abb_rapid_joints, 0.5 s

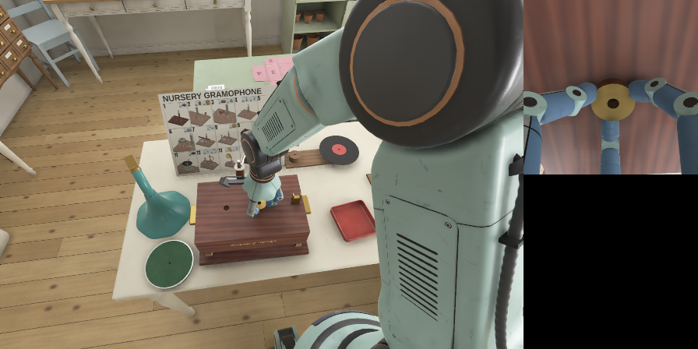R joints -21 21 122 -2 28 57, 380 157 153, 4 4 -100, 82 -57 1, 31, tips 0 -22 145, 22 13 146, -19 11 145. Torso joints 304. Base. Head -8 54. Camera 43 200 759, 58 -8 -81, -14 -99 0
MoveAbsJ [-21.2,21.4,122.4,-1.7,28.1,57.3], vmax, fine, tool0;
g_MoveTo 30.6;
Set_thumb [0.0,-22.1,145.3];
Set_index [22.1,13.0,146.2];
Set_middle [-19.4,10.5,145.1];
Set_torso [303.9];
Set_base [0.0,0.0,0.0];
Set_head [-8.1,54.0];

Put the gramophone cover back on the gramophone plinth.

MoveAbsJ [-21.0,22.6,122.6,-1.2,26.5,56.5], vmax, fine, tool0;
g_MoveTo 15.5;
Set_thumb [1.0,1.8,132.3];
Set_index [-13.7,-7.2,118.2];
Set_middle [8.7,-0.4,129.1];
Set_head [-8.3,54.0];
